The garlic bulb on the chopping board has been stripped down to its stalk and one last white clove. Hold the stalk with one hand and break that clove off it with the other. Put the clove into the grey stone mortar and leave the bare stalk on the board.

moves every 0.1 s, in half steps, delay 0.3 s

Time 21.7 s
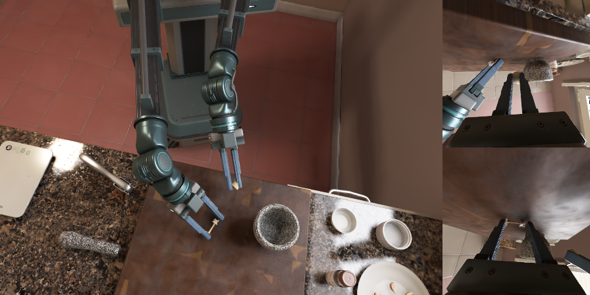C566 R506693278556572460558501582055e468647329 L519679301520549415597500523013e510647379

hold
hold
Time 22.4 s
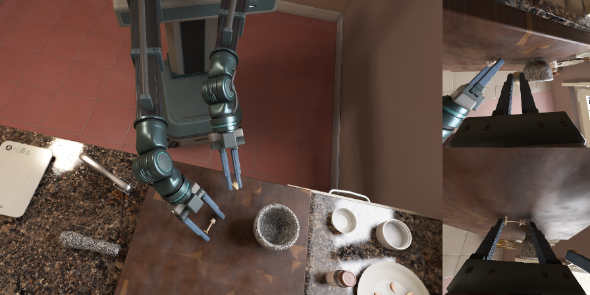C566 R506693278556572460558501582057e467647329 L519679301520549415597500523013e510647379

R501444501e499456501 L500444503e499456501
R500442503e497456503 L500442503e499456501
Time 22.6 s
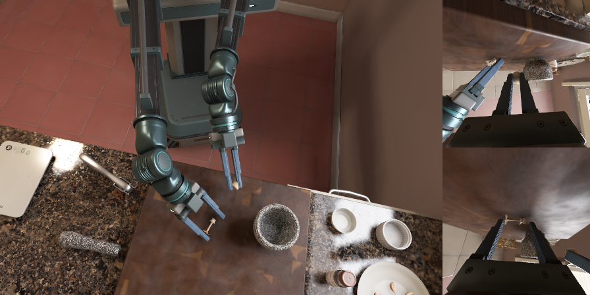C566 R506692278556572460558501581057e467647329 L519677301520549415597500523013e510647379

R500448503e500456500 L500450503e500456500
R500462500e503462497 L499462501e500462497
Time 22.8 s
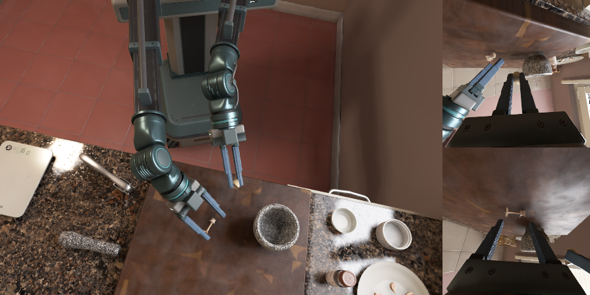C566 R506687278556572460558501582057e467642329 L519672301520549415597500523013e510642379

R500480500 L500480500
hold
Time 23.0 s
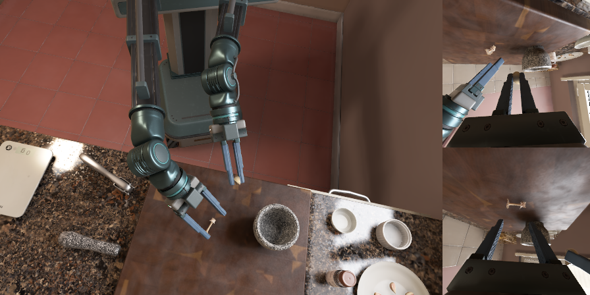C566 R506681278557572459558501582057e467637329 L519667301520548415597500523013e510637379

hold
hold
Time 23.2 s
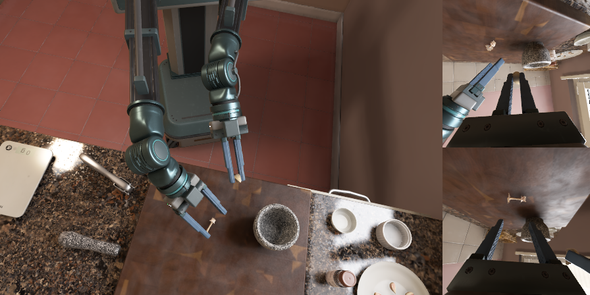C566 R506678278556572460558501581057e467633329 L519663301520549415597500523013e509633379

hold
R498492518499500499500 L517498489
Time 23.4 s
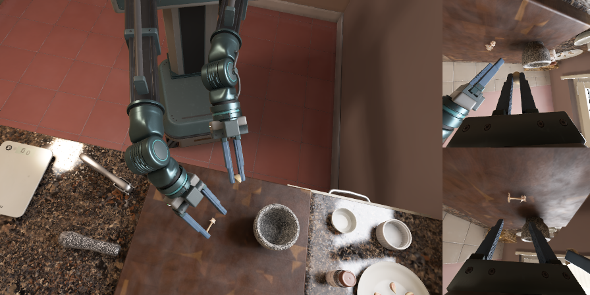C566 R506678278556572460558501582057e467632329 L519664301520549415597500523013e509632379

R494488531497500497500 L535500473503500500500
R488480519493504493500 L555504453504500502500
R483470494490508487500 L568506441506500500500
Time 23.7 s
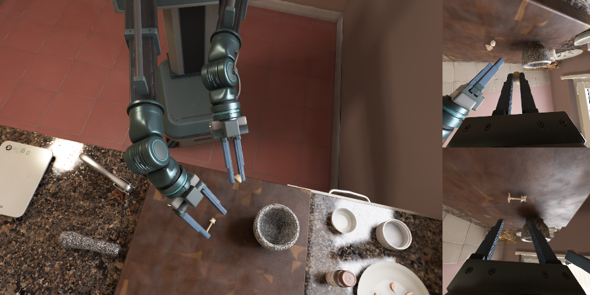C566 R506678278556572460558501582057e467633329 L519664300520549415597500523013e510633379

R470462468488514484500 L577506438506500500500
R459456454485520481500 L574508441507500502500
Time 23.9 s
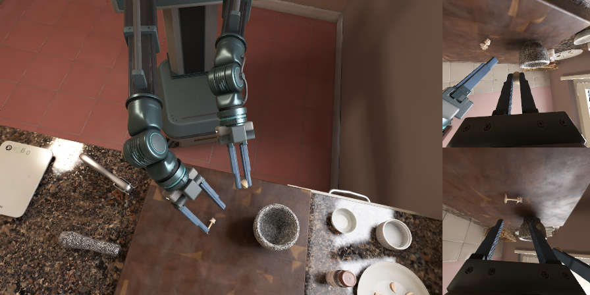C566 R505677281557570458558501581057e466632332 L524664296520550416597500523013e513632376

R459456454485520484500 L554520446514500503500
R466464464488516487500 L530536453521500505500
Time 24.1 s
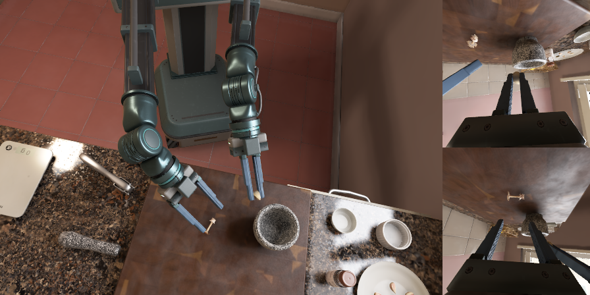C566 R503674279559566453561501579057e464632335 L532666289520552417597500523013e519632369

R479476481493510493500 L514546465528500506500
R493488496 L508552479532500508500
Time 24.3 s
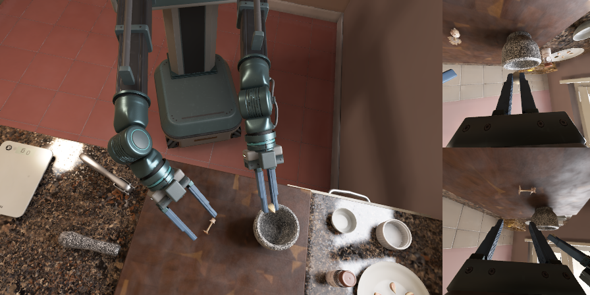C566 R497669273559557443569501573057e458632334 L541668281519556420597500523013e528632357

L503550489535500508500
L502546490535500508500
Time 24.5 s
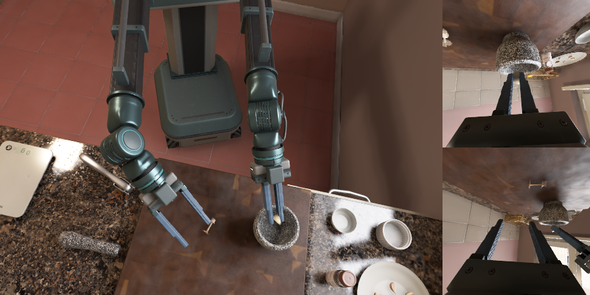C566 R494667270559554440571500570057e456632334 L542672278518562424597500523013e529632353

L500536494528500506500
L501526499522500506500
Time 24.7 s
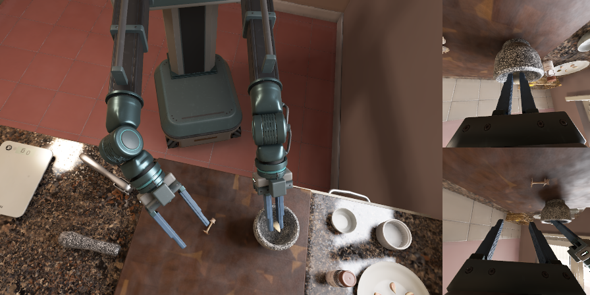C566 R494666270559553439572501570057e456632334 L543678276516572433597500523013e531632345

L500514500515500505500
L500506500510500502500
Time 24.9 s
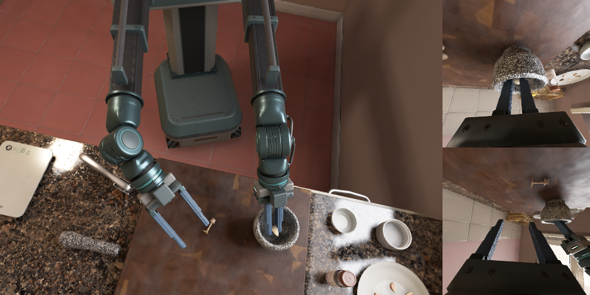C566 R494666270559553439572501570057e456632334 L543683274514580442597500523013e532632338

hold
hold
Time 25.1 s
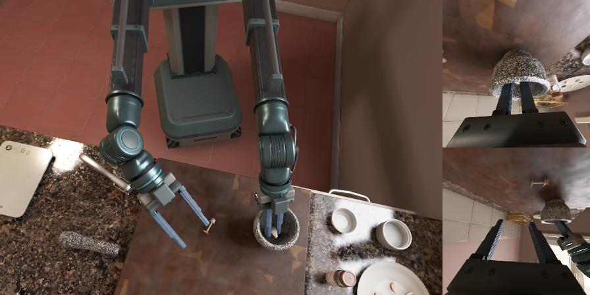C566 R494666270559553439572501570057e456632334 L543686274512585448597500523013e534632333

hold
hold
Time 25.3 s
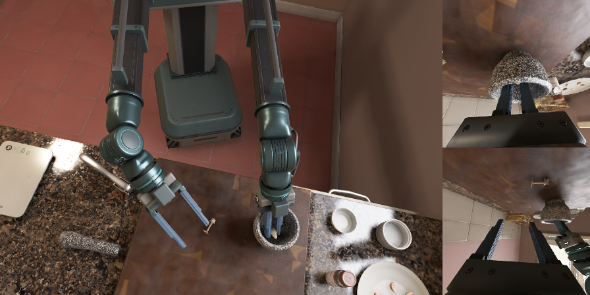C566 R494666270559553439572501570057e456632334 L543687274512586451597500523013e534632331

L501496501
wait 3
L499496501500500500512
hold
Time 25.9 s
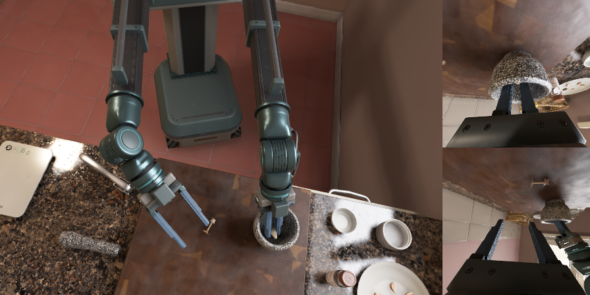C566 R494666270559553439572501570057e456632334 L543687274512586451597500523013e534632331

hold
hold
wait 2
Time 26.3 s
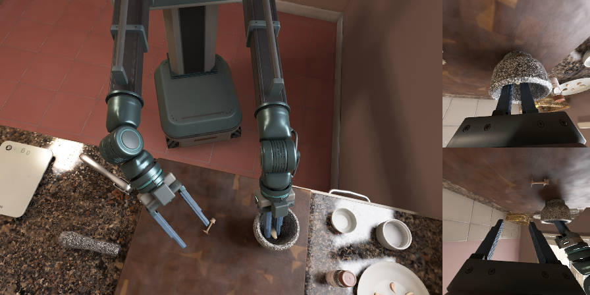C566 R494666270559553439572501570057e456632334 L543687274512586451597500523017e534632330

hold
hold
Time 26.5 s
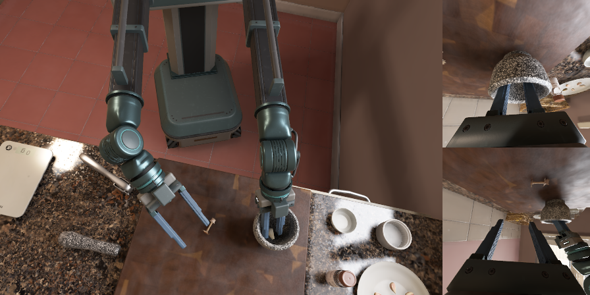C566 R494666270559553439572501570057e456632334 L543687274512586451597500523025e534632330

L500488503493500498500
L500478503486500497500
L500466506476500495500
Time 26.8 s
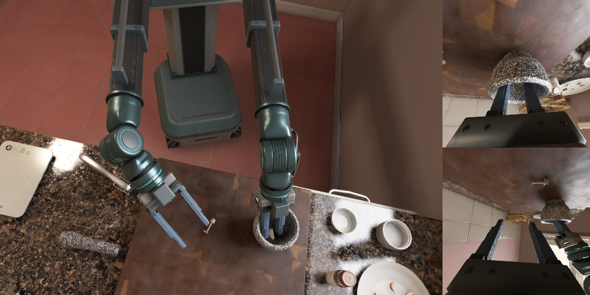C566 R494666270559553439572501570057e456632334 L543687274512586451597500523025e534632330

L500456508472500494500
L498450513469500494500
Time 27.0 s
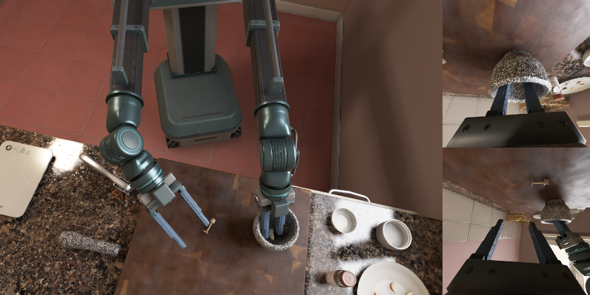C566 R494666270559553439572501570057e456632334 L543686274513585448597500523025e534632331

L495448518469500494500
L495444530469500494500
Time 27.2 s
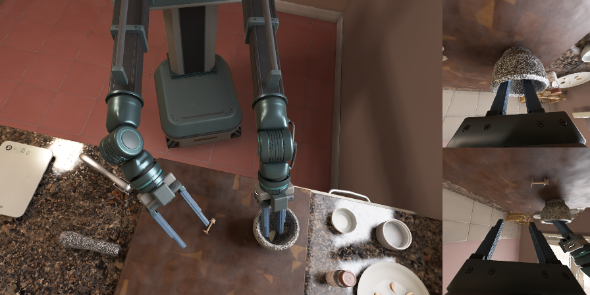C566 R494666270559553439572501570057e456632334 L543683275514579441597500523025e533632336

L493442542469500494500
L489450561475498494500
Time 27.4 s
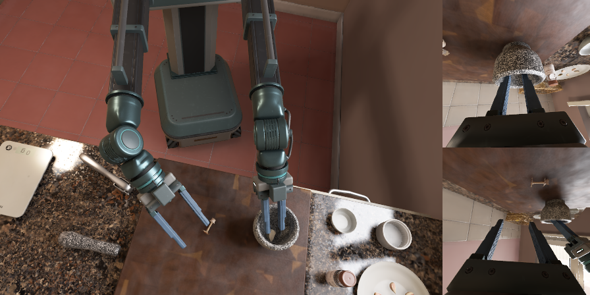C566 R494666270559553439572501570057e456632334 L542678276516571432597500523025e532632342

L482458575480498494500
L481468579486500497500
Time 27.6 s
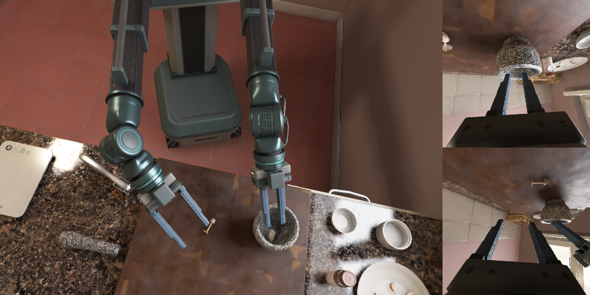C566 R494666270559553439572501570057e456632334 L542672279518563424597500523025e530632350

L484478576490500498500
L489486558
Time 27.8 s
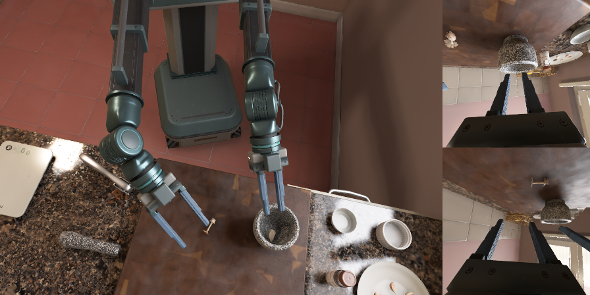C566 R494666270559553439572501570057e456632334 L540668286520555419597500524025e528632360

L492492538
L495496518500500500500
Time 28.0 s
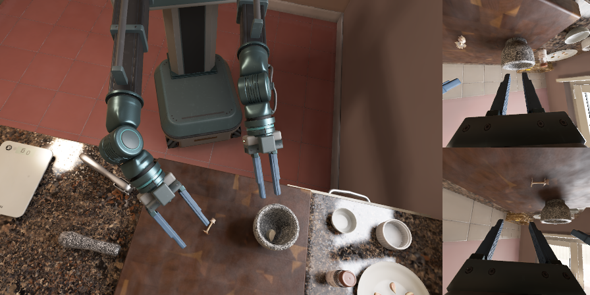C566 R494666270559553439572501570057e456632334 L538665295520551416597500523025e526632370

L498496507
hold
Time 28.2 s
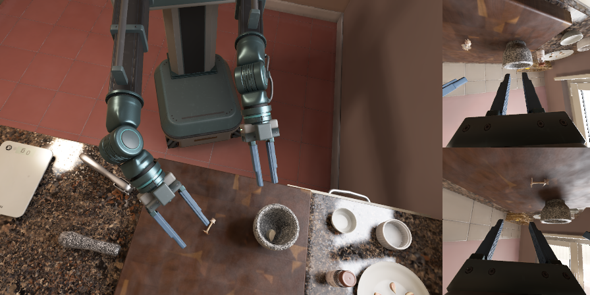C566 R494666270559553439572501570057e456632334 L537664300521550416597500524025e524632378

hold
hold
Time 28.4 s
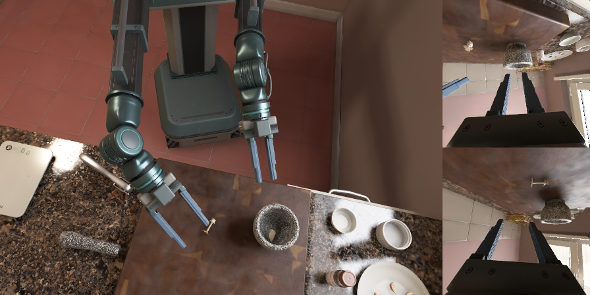C566 R494666270559553439572501570057e456632334 L536664302521550416597500524025e524632380

hold
hold
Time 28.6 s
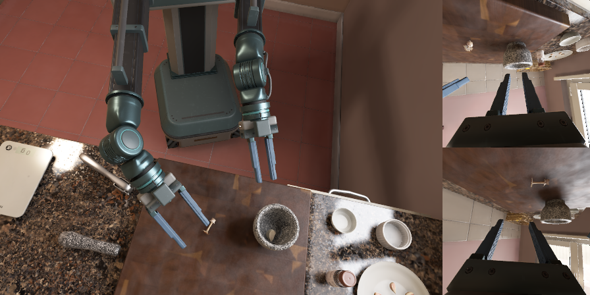C566 R494666270559553439572501570057e456632334 L536664302521550416597500524025e524632380

hold
hold
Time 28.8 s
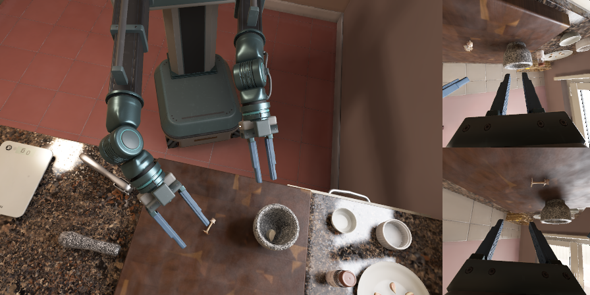C566 R494666270559553439572501570057e456632334 L536664302521550416597500524025e524632380

hold
hold
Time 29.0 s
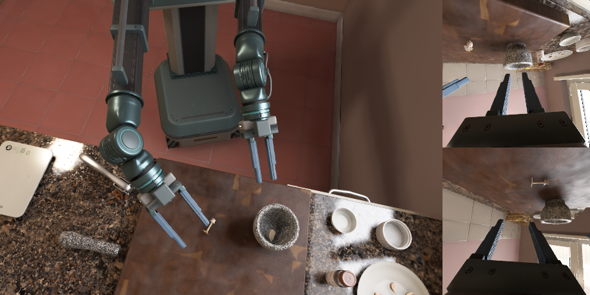C566 R494666270559553439572501570057e456632334 L536664302521550416597500524025e524632380

hold
hold
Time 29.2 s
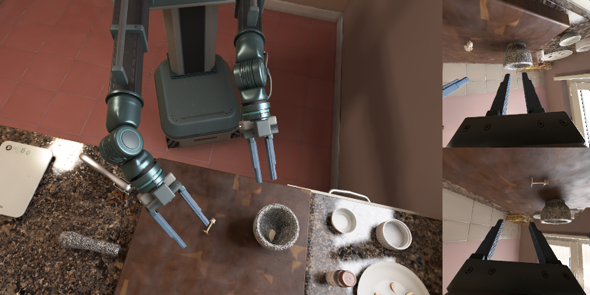C566 R494666270559553439572501570057e456632334 L536664302521550416597500524025e524632380

done
